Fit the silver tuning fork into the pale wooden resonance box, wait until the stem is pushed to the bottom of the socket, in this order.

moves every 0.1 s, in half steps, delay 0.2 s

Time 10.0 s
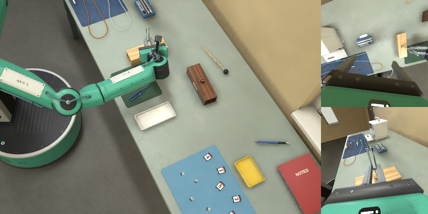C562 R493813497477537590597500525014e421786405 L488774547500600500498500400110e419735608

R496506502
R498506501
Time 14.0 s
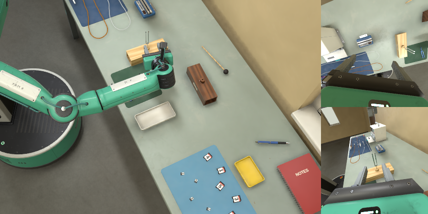C562 R497799478477537590597500525044e422779395 L488774547500600500498500400110e419735608

hold
hold
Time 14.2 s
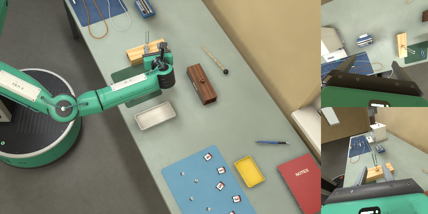C562 R497799478477537590597500525044e422779395 L488774547500600500498500400110e419735608

hold
hold
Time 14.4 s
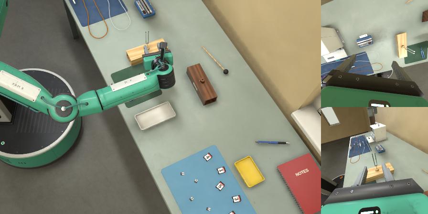C562 R497799478477537590597500525044e422779395 L488774547500600500498500400110e419735608

hold
hold
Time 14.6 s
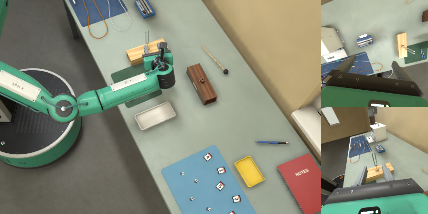C562 R497799478477537590597500525044e422779395 L488774547500600500498500400110e419735608

hold
hold
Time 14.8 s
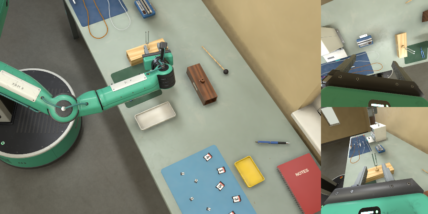C562 R497799478477537590597500525044e422779395 L488774547500600500498500400110e419735608

hold
hold
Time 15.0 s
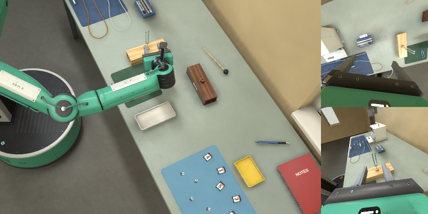C562 R497799478477537590597500525044e422779395 L488774547500600500498500400110e419735608

done
